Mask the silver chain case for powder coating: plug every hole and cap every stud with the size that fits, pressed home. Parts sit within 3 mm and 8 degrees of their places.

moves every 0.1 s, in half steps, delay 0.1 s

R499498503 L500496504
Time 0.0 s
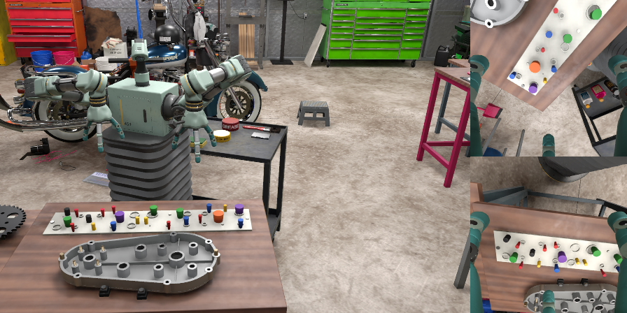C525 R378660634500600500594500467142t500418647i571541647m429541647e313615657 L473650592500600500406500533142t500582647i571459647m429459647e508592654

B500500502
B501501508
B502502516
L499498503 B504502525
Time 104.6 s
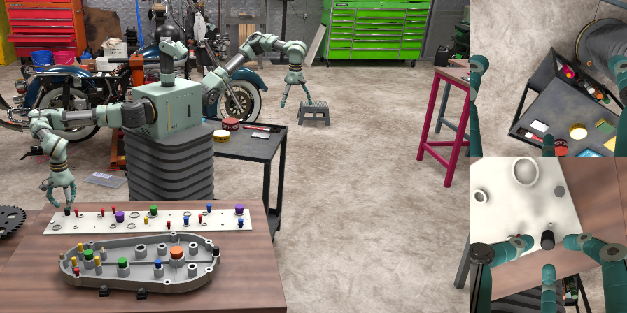C525 R345712600500600500437500578041t500472646i525514646m476514647e308650660 L576650737500600500434500425142t500582647i571459647m429459647e534592793

R499498503
R499500503t500503500i497498500m504498500
R499512503t500504500i496498500m505497500e500512500 L499498503
R501524502t500504500e500520500
R501528502t500504500i496498500m505497500
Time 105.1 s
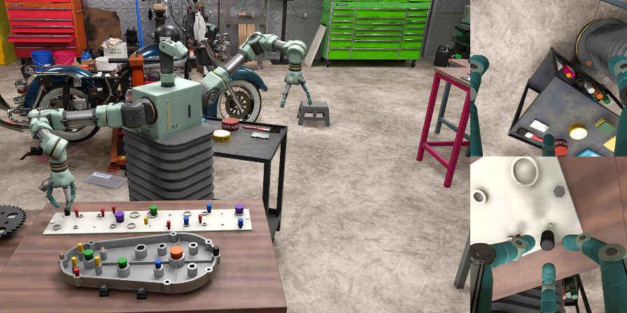C525 R345713600500600500437500578036t500474646i523513646m478513647e308651660 L576650737500600500434500425142t500582647i571459647m429459647e534592793

R501524502t500504500i496498500m505497500
Rt500504500i496498500m505497500
R498504501t500504500i496498500m505497499
Rt500504500i496498500m505497499
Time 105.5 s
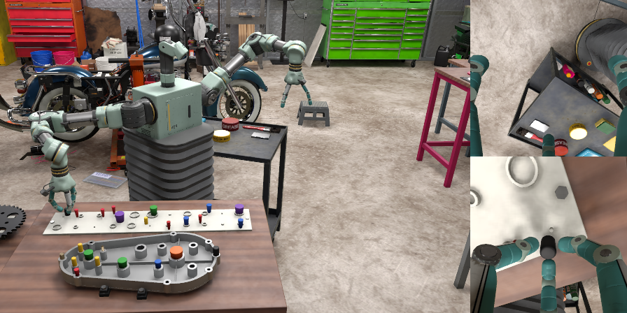C525 R345718600500600500437500578025t500479646i518511646m484510647e308653660 L576650737500600500434500425142t500582647i571459647m429459647e534592793

Rt500504500i496498500m504497500
R499498503t500504500i496497500m504498500
R499496503t500501500i499499500m501499500
R499486503t500503498i495497497m505497497
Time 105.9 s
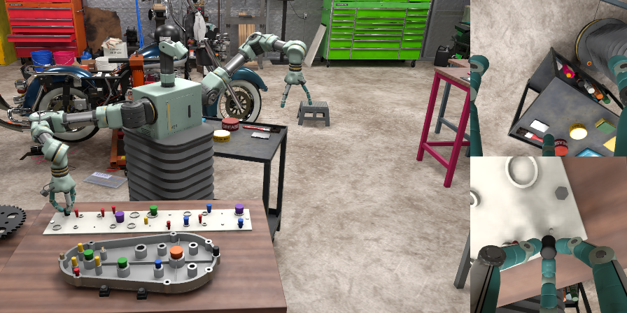C525 R345718600500600500437500578017t500482647i515509647m487508647e308653660 L576650737500600500434500425142t500582647i571459647m429459647e534592793

R499472498t500506497i491495495m508495495
R505448483i492495495
R511432462i493496496e507470457
R522426432e516474428
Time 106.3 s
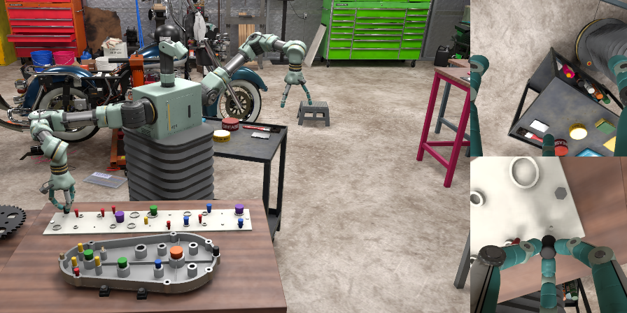C525 R345714600500600500437500578015t500483646i514508646m488507646e308651659 L576650737500600500434500425142t500582647i571459647m429459647e534592793

R530432408
R538444390
R540458383
R540470378
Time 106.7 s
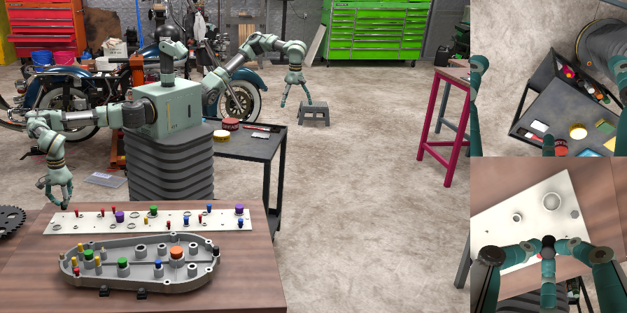C525 R350702585500600500437500578015t500483646i514508646m488507646e313646645 L576649737500600500434500425142t500582647i571459647m429459647e534592793

R540476378e563494387
R540482378e569504392
R542488378
R542492376
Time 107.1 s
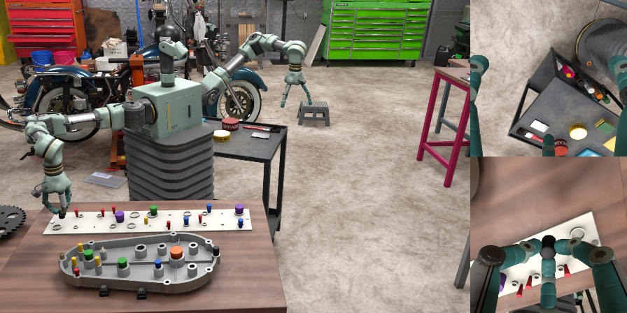C525 R357698564500600500437500578015t500483646i514508646m488507646e323644625 L576650737500600500434500425142t500582647i571459647m429459647e534592793

R542496376
R542498376
R542498378
R539498387i494496497
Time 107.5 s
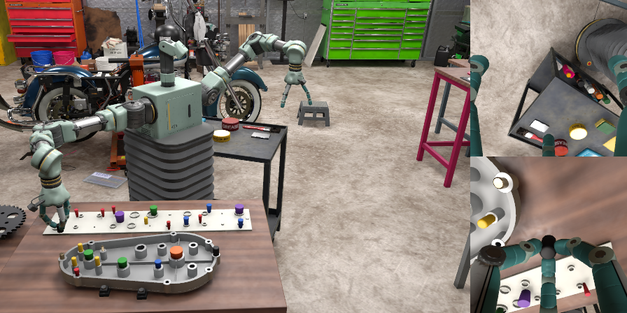C525 R364697541500600501437500578015t500483646i514508646m488507646e339646607 L576650737500600500434500425142t500582647i571459647m429459647e534592793

R532496403
R522500432498500501500
R513504461
R503504484
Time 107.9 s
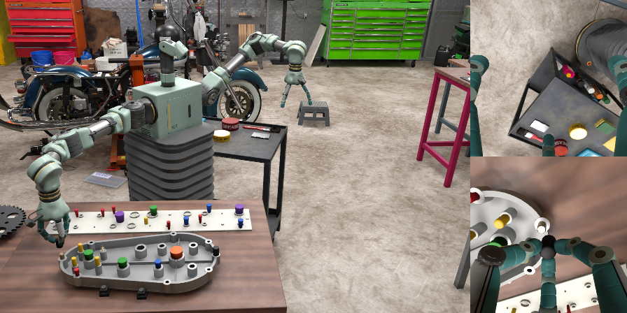C525 R371698523501600501437500578015t500483646i514508646m488507646e361647593 L576650736500600500434500425142t500582647i571459647m429459647e534592793

hold
hold
hold
hold
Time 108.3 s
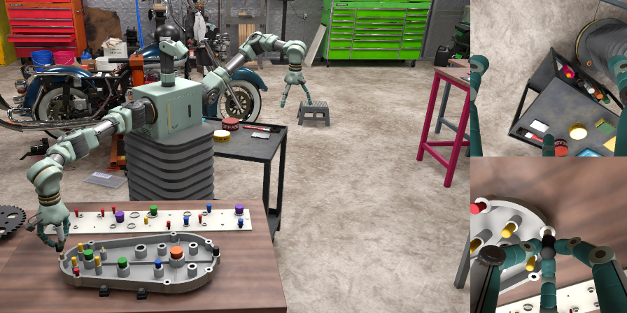C525 R371699521500600500437500578015t500483646i514508646m488507646e365647591 L576649737500600500434500425142t500582647i571459647m429459647e534592794

R504502505
R507508508
R505512509
R503512508
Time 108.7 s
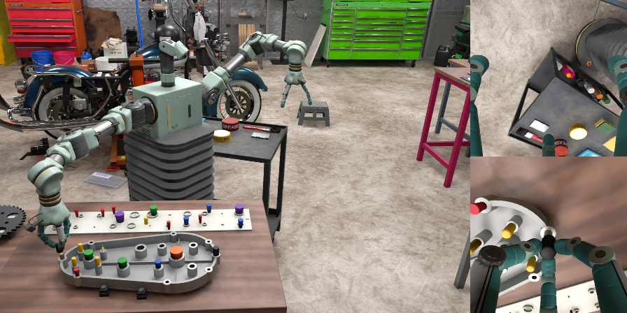C525 R372700521500600500437500578015t500483646i514508646m488507646e365648591 L576650737500600500434500425142t500582647i571459647m429459647e534592793

R500514504
R501516504
R501512504
hold
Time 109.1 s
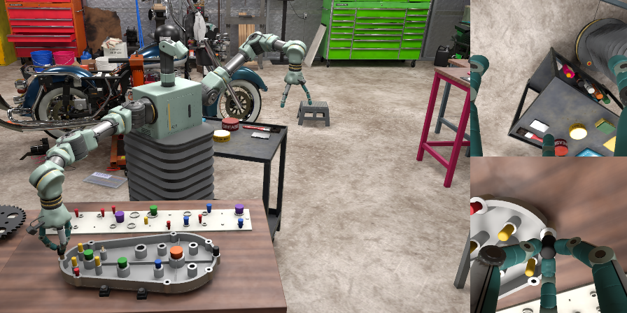C525 R372703521500600500437500578015t500483646i514508646m488507646e364649591 L576649737500600500434500425142t500582647i571459647m429459647e534592793

hold
Rt500507497i495496498
hold
R499500503t500505498i496497498m505497497
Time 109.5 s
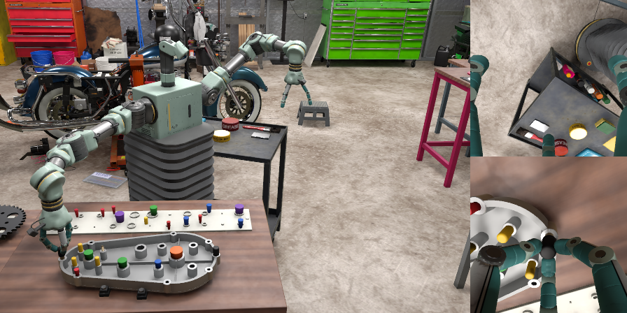C525 R372704521500600500437500578015t500483646i514508646m488507646e364649591 L576650737500600500434500425142t500582647i571459647m429459647e534592793

R499510503t500501499i498499499m502499499
R500518504t500499500i500500499m499500500
R500516504t500497500i501501499m498501500
R500504504t500497500i502501500m497501500
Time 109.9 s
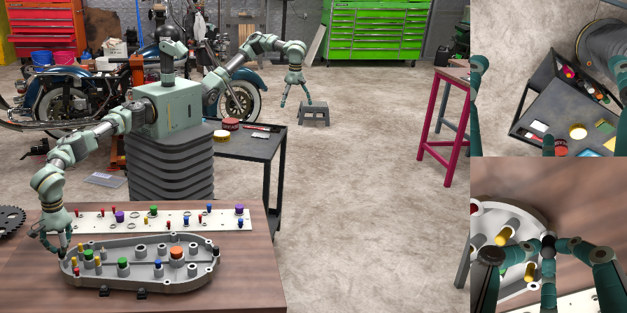C525 R372705521500600500437500578017t500482646i515508646m488507646e364650591 L576650737500600500434500425142t500582647i571459647m429459647e534592793

R500488504
R501476504t500499500i501501500
R500476504m497502500
Ri501501500
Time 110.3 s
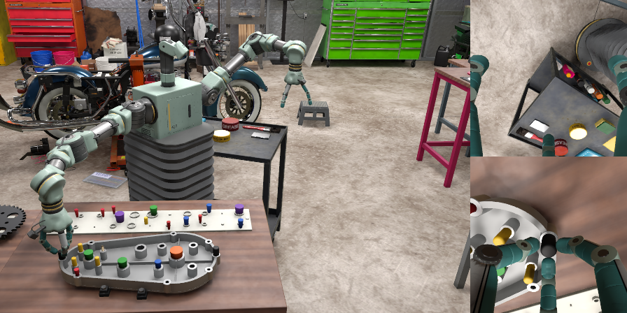C525 R372705521500600500437500578022t500479646i517509646m485508646e363650592 L576649737500600500434500425142t500582647i571459647m429459647e534592793

hold
hold
hold
R498490501t500505500i497498500m504498500
R497484499
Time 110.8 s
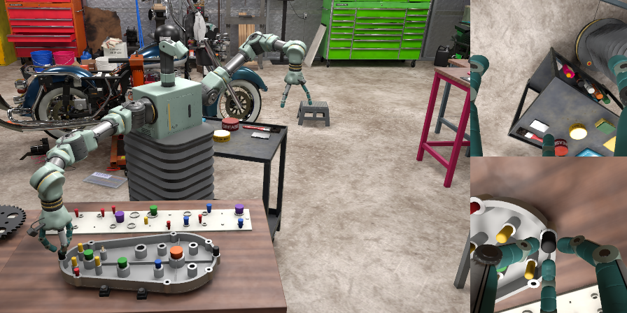C525 R372704521500600500437500578025t500479646i518510646m483510646e363649592 L576649737500600500434500425142t500582647i571459647m429459647e534592793

hold
R499492503t500505500i497498500m504498500
R500498504i497498500m504498500
R498500505t500504500i497498500m504498500
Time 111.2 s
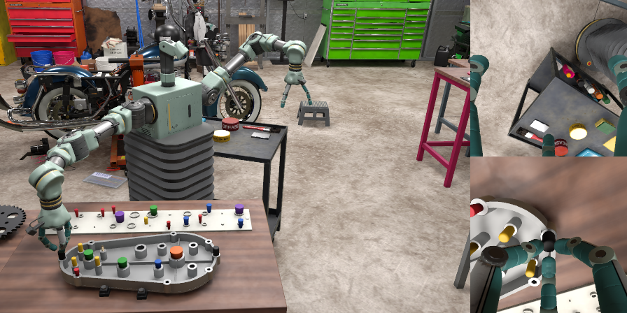C525 R372702521500600500437500578014t500486646i514508646m487508646e365649591 L576650737500600500434500425142t500582647i571459647m429459647e534592793

R499502503t500505500i496498500m504498500
R499502503m504497500
R499510503t500505500i496498500m504497500
R500516504t500505500i496498500m504497500
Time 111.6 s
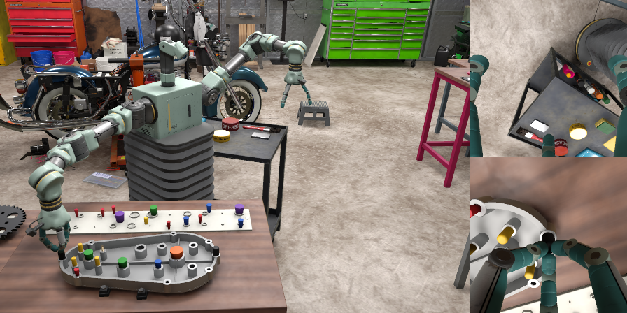C525 R371703521500600500437500578004t500491646i510506646m492505647e365649591 L576649737500600500434500425142t500582647i571459647m429459647e534592793

R499528503i496498500m504497500
R496540500t500504497i495497497m505497497
R495542498t500506496i493496495m506496495
Rm506496496
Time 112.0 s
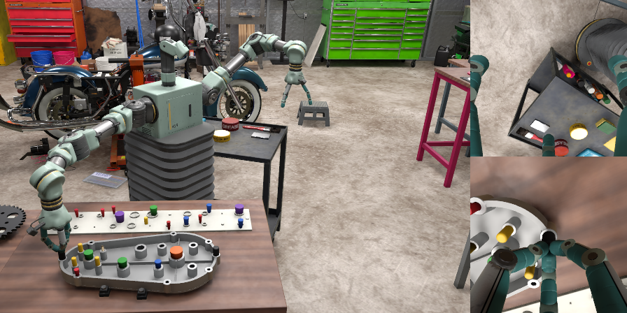C525 R372704522501600498437502578002t500491647i510505646m494504646e365650591 L577650738500600500434500425142t500582647i571459647m429459647e534592793

R496540495i492497497
hold
hold
R494510496i492496497
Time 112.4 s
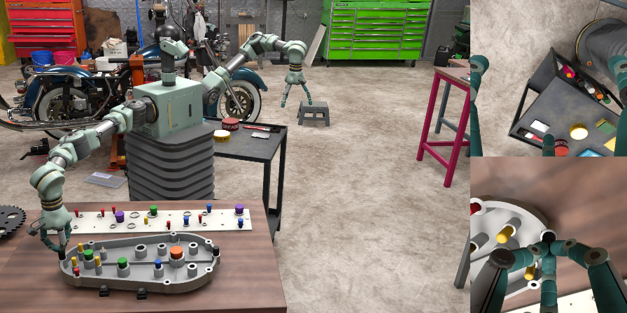C525 R372704521501600498437502578003t500491646i510505646m493505645e365650591 L577650738500600500434500425142t500582647i571459647m429459647e534592793

R494484500t500501499i497499499m501499499
R491470521t500491500i505504500m492504501
R485464552t500484500i512507500m485508501
R478468591t500485501i513508502
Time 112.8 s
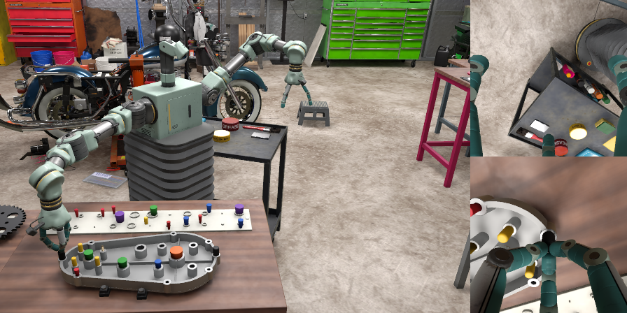C525 R371702522500600500437500578008t500487646i511506645m491506645e364649591 L577650735500600501434500425142t500582647i571459647m429459647e534592793

R475480618i509505501m490505501
R476488632
R475494635m498501500e390480588
R476500637e400480594
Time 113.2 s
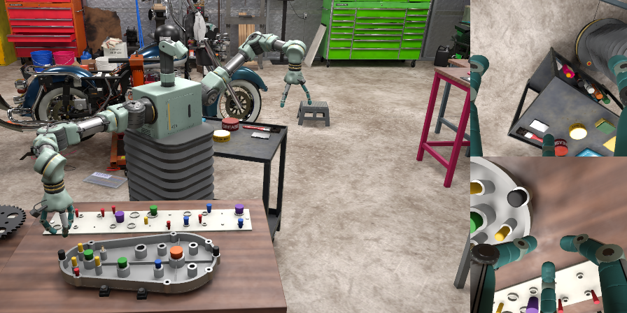C525 R367699541499600499437500578033t500475647i521512646m479512647e342646604 L576649737500600500434500425142t500582647i571459647m429459647e533592794

R474502638e411486595
R473502640
R471502641
R473508640
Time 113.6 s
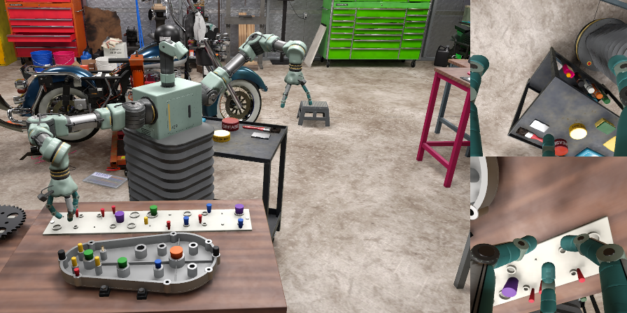C525 R362699564499600499437500578034t500475647i522512646m478512646e325643622 L576650736500600500434500425142t500582647i571459647m429459647e534592793

R472514638e443504604
R477526628
R480538612
R486546582
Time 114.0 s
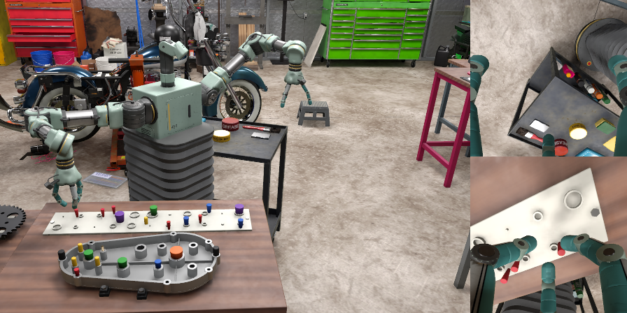C525 R358703588500600499437500578034t500475647i522512646m478512646e314643640 L576649737500600500434500425142t500582647i571459647m429459647e534592793

R489548551
R493536526
hold
hold
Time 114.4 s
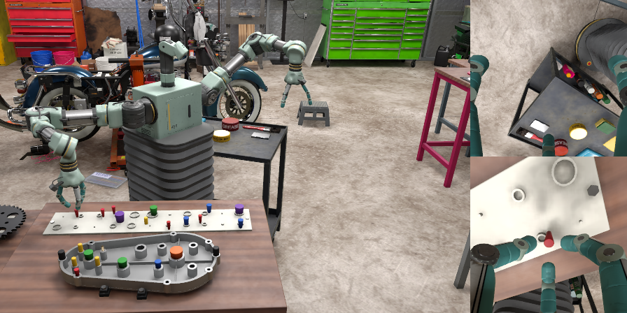C525 R356710596500600500437500578034t500475647i522512646m478512646e311645650 L576650737500600500434500425142t500582647i571459647m429459647e534592793

R499500503
hold
Rt500502500i499499500m501500500
R498508501t500506500i496498500m504498500
R497520499e500516496
R497528499t500506500i496498500m504498500
